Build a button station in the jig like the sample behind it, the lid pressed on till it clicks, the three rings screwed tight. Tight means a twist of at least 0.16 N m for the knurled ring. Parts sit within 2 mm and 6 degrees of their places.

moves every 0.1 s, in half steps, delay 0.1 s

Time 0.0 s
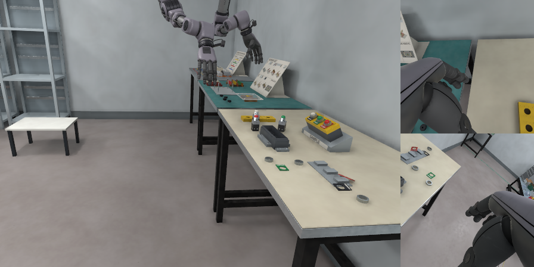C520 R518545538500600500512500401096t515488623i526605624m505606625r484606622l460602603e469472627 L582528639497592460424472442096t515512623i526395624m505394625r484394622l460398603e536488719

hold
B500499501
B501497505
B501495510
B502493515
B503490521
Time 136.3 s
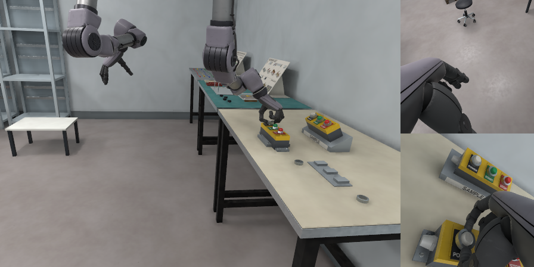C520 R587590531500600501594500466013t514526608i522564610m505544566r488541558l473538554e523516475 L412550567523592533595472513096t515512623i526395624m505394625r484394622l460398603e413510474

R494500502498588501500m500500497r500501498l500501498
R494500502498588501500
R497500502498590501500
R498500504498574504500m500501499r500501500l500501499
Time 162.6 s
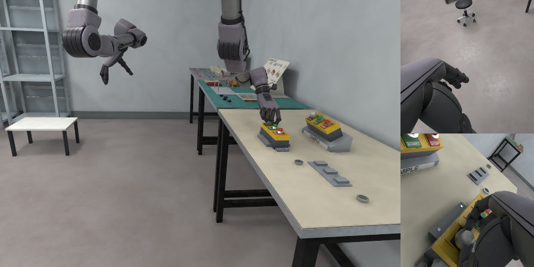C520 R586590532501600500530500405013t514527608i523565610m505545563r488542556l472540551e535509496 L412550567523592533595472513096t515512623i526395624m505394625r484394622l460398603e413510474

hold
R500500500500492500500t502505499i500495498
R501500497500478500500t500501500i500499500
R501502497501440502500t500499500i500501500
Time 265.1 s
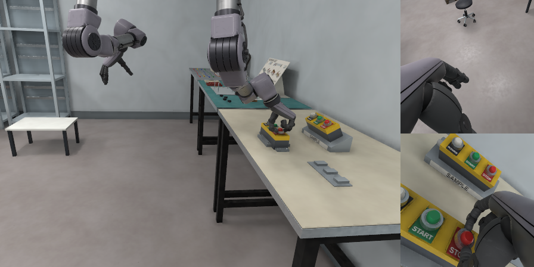C520 R590590504500600501600500500012t514526608i522564609m505543567r489540560l473538554e525513437 L412550567523592533595472513096t515512623i526395624m505394625r484394622l460398603e413510474

R496500500498588501500
R496502500497588499500m500500497r500501498l500501498
R497502502497588499500
R497500502498588501500
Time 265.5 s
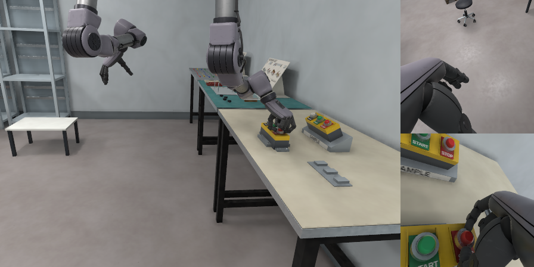C520 R590590504501600501579500439012t514526608i522564609m505544564r488541557l473539552e524516452 L412550567523592533595472513096t515512623i526395624m505394625r484394622l460398603e413510474

R497500502498580501500m500501499r500501499l500501499
R498500501498550501500
hold
hold
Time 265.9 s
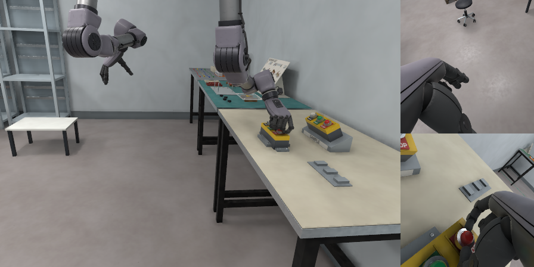C520 R589590504501600501545500411013t514526608i522564609m505544563r488542556l472540551e530516464 L412550567523592533595472513096t515512623i526395624m505394625r484394622l460398603e413510474

Rt503505499i500494498m500501500r500501500
Rt502503500i500497499
R502500499498492501500t500501500i500499500m500499500r500499500
R502502499500476500500t499500500i500500499m500499500r500499500
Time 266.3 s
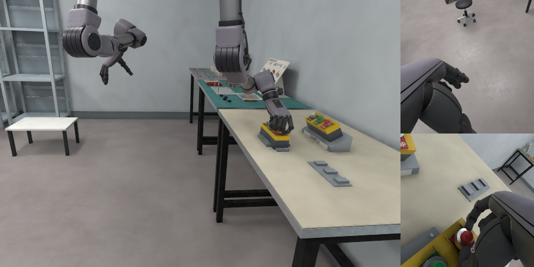C520 R589590504501600501545500411014t515526608i522565610m505545563r488543556l472540551e530516465 L412550567523592533595472513096t515512623i526395624m505394625r484394622l460398603e413510474

R503502498500436500500t500499500i500501500
R503502498501400502500
R504502495500382500500t500498500i500501500
R505500497502380499500t499497500i500502500
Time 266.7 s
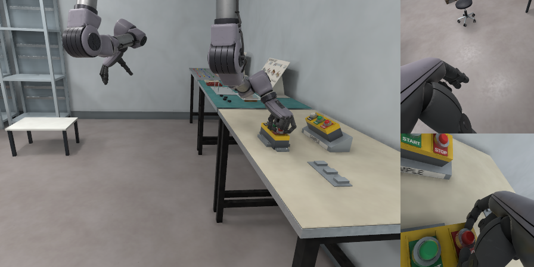C520 R590591503499600500590501457016t514524609i523567610m505544563r488542556l472540551e524516450 L412550567523592533595472513096t515512623i526395624m505394625r484394622l460398603e413510474

R504498500502380499500t499497499
R504498502503378501500t500498499m500500501
R504498502503384501500t501501500i500502500m500499505r500499505l500499504
R504498502503392501500m500500506l501498505
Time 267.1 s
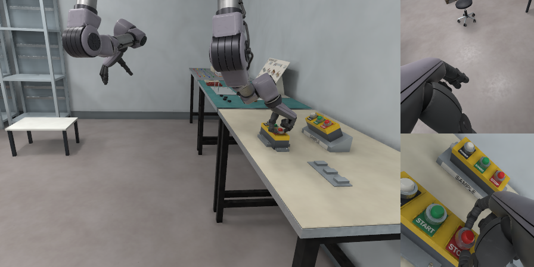C520 R591591504499600499591501541019t514522608i523569610m505544564r488542557l472540552e528510431 L412550567523592533595472513096t515512623i526395624m505394625r484394622l460398603e413510474

R502498503503402501500m500500506r500499505l501498505
R502498503503410501500t501500500m500500506r500499505l500499504
R503498505503418501500t501500500r500499504l500500503
R502498503503448501500m500500503r500499504
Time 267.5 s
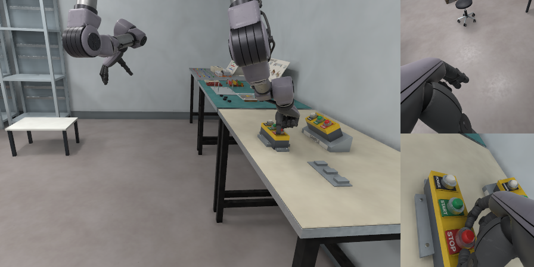C520 R591591504500600499546501589019t515523608i523570610m505543572r489540564l473538558e540505423 L412550567523592533595472513096t515512623i526395624m505394625r484394622l460398603e413510474

R501498502503478501500m500500502r500500502
Rl500500501
R498500501
hold
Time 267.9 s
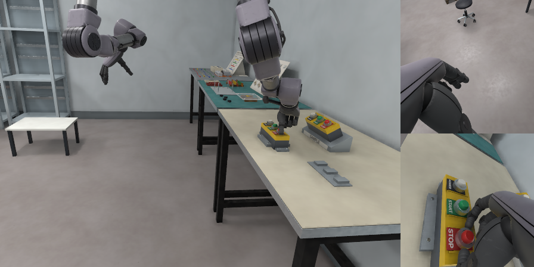C520 R591590504500600500537500593019t515523608i523570610m505543574r489540566l473538559e543504423 L412550567523592533595472513096t515512623i526395624m505394625r484394622l460398603e413510474

hold
R500500500500502500500t500503500i500497500
R500500500500506500500t500506500i499493500
R500500500500514500500t500510500i500495500
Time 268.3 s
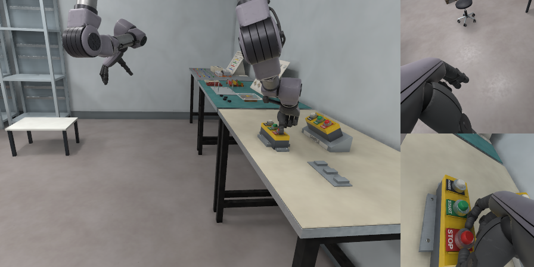C520 R591590505500600500539500592015t515525608i523567610m505543574r489540566l473538559e542504423 L412550567523592533595472513096t515512623i526395624m505394625r484394622l460398603e413510474

R500500500500524500500t500504500
R499502498500542500500t501505498i499493496m500500499r500500499l500500499
R499502498500554500500t503512494i499485491m500500497r500500497l500500497
R497502499500566500500t503519491i498480488
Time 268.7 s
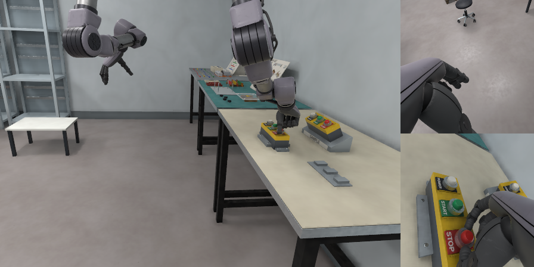C520 R591590504499600500563500577012t515527608i523565609m505543573r489540565l473538558e536506424 L412550567523592533595472513096t515512623i526395624m505394625r484394622l460398603e413510474

R499500498500570500500m500500497r500500497
R499500498500572500500t504520491i499480489m500500497r500500497l500500498
R499500498499574498500m500500497l500500498
R497500499499574498500m500500497r500500497l500500498
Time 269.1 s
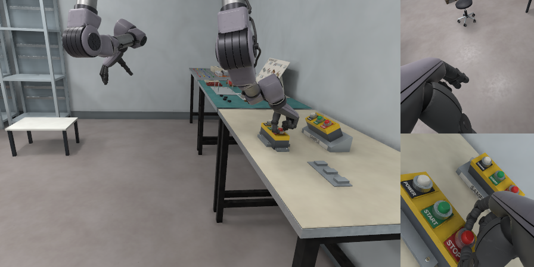C520 R591590504499600501594501535012t514527608i523565609m505543569r489540561l473538555e527510431 L412550567523592533595472513096t515512623i526395624m505394625r484394622l460398603e413510474

R497500499499574498500m500500497r500501497l500501498
R497500499497574499500
R497500499498574501500i498479488m500500497r500501498l500501498
R497500499500574500500
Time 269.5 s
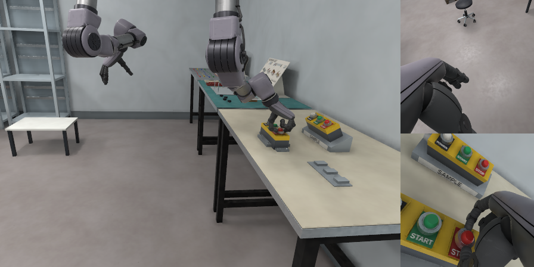C520 R590590504500600501599500488012t514528608i523565610m505543566r488541558l473539553e524514440 L412550567523592533595472513096t515512623i526395624m505394625r484394622l460398603e413510474

R497500499498572501500m500501498r500501498l500501498
R497500502498558501500
R498500501498546501500
R498500501498542501500m500501499r500501500l500501499
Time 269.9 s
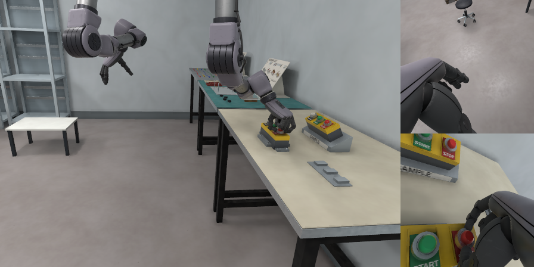C520 R590590504500600501581501441012t514527608i522565610m505544564r488542556l472540551e525516454 L412550567523592533595472513096t515512623i526395624m505394625r484394622l460398603e413510474

R498500501498540501500
R498500501498540501500
R498500501498540501500
R499500503500540500500
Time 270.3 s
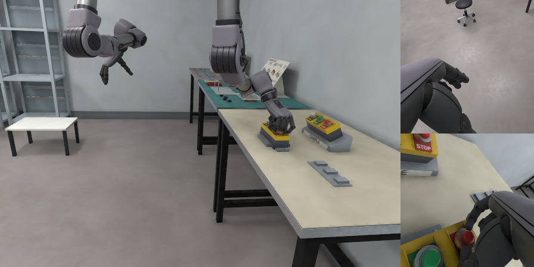C520 R589590504500600501559500419013t514527608i522565610m505545563r488543556l472541551e528516461 L412550567523592533595472513096t515512623i526395624m505394625r484394622l460398603e413510474

R499500503500536500500
R498500501498522501500
hold
R500500500500502500500
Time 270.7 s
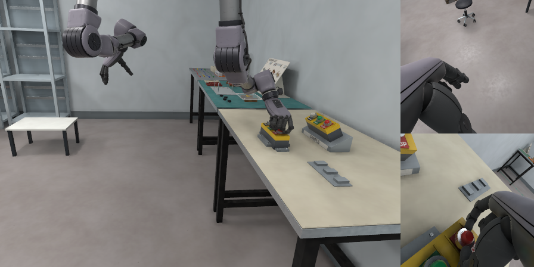C520 R589590504500600500545500411013t514527608i522565610m505545563r488543556l472541551e530516465 L412550567523592533595472513096t515512623i526395624m505394625r484394622l460398603e413510474

hold
hold
R500500500500492500500t504516493i499484492
R502500499500478500500t501506498i499494498
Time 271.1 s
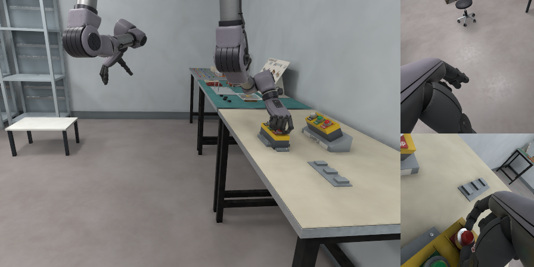C520 R589590504501600500546500411013t514527608i522565610m505545563r488543556l472541551e530516465 L412550567523592533595472513096t515512623i526395624m505394625r484394622l460398603e413510474

R502500499501442502500t500499500i500500501
R503502498501408502500i500501500
R502502496500392500500t500499500
R503500498502388499500t500499500i500501499
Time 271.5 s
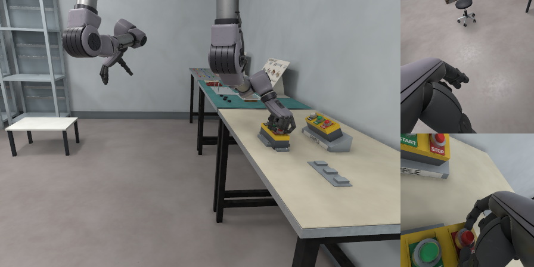C520 R590590504499600500587501451015t514526609i523567610m505545563r488543556l472541551e524516452 L412550567523592533595472513096t515512623i526395624m505394625r484394622l460398603e413510474

R506500498502384499500t499497500i500503499
R506500498502386499500t499496500
R504500502503386501500t500497500
R504498502503396501500t501500500i500501500m500499504r500499503l500499503
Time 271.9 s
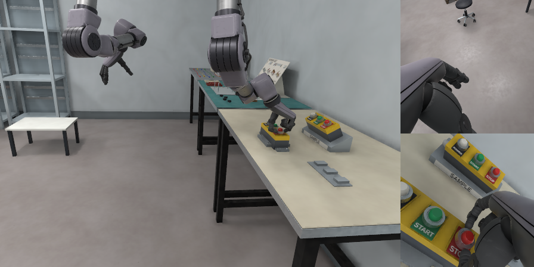C520 R590591504499600499594501533020t513522609i523569609m505545563r488543556l472541551e527511433 L412550567523592533595472513096t515512623i526395624m505394625r484394622l460398603e413510474

R504496502504434500500m500498507r500498506l500499504
R503498501504474500500t501501500m500498507r500497507l500499504
R498500501m500500506r500498506l500499505
R500500500500500500500t501500500m500500504r500499504
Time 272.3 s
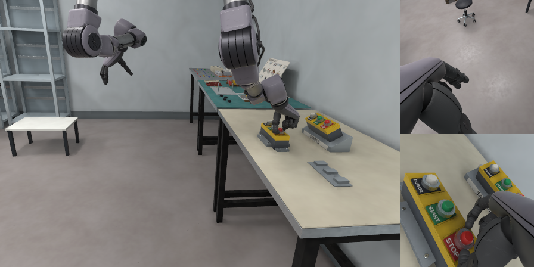C520 R591590504500600500581500559018t514523609i523570610m505543570r489540562l472539555e531508427 L412550567523592533595472513096t515512623i526395624m505394625r484394622l460398603e413510474

Rm500500503l500499504
Rt501502500i500498500m500500502r500500502l500499502
R500500500500502500500t500505500i499495500r500500501
R500500500498506501500t500508500i499492500
R500500500498514501500t500509500i499495500
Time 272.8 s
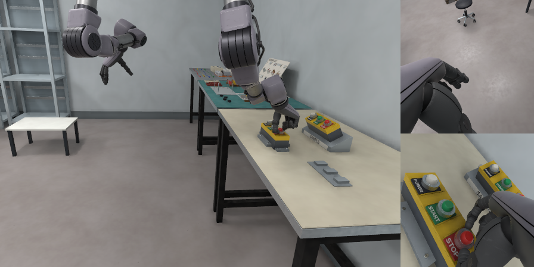C520 R591590504500600500581500559016t515524609i523568610m505543574r489540566l473538559e531508427 L412550567523592533595472513096t515512623i526395624m505394625r484394622l460398603e413510474

R500500500500526500500t501501498i500497498
R499502498500542500500t502509495i499489494m500500497r500500498l500500498
R499502498499552498500t503517491i499482489r500500497
R497500499499552498500t503520491i498482489m500500497l500500497
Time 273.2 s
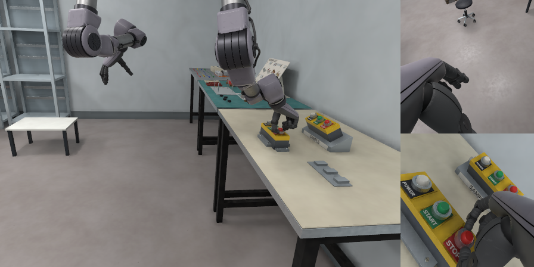C520 R591590504499600500591501542013t515526608i523565609m505543573r489540566l473538559e528510430 L412550567523592533595472513096t515512623i526395624m505394625r484394622l460398603e413510474

R497500499500550500500t504521491i499480489m500500497r500500497
R499500498498548501500m500500497r500500497l500500498
R497500499498548501500t505521491m500500497l500500498
R497500499500546500500m500500497r500500497l500500498
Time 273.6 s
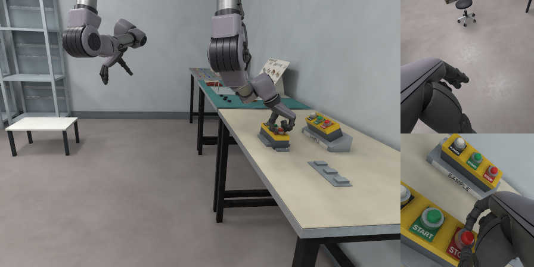C520 R590590504499600500600501501012t514527608i522564609m505544569r489540561l473538555e524513440 L412550567523592533595472513096t515512623i526395624m505394625r484394622l460398603e413510474

R497500499500546500500
R498500501497546499500m500500497r500501497l500501498
R498500501498546501500
R498500501500546500500
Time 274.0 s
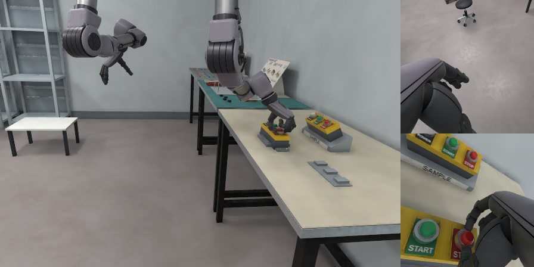C520 R590590503500600500594500467012t514527608i522564610m505544565r488540558l473538553e524515448 L412550567523592533595472513096t515512623i526395624m505394625r484394622l460398603e413510474

R497500499500546500500m500501498r500501499l500501498
R498500501498548501500
R498500501498548501500
R498500501498546501500r500501499l500501500
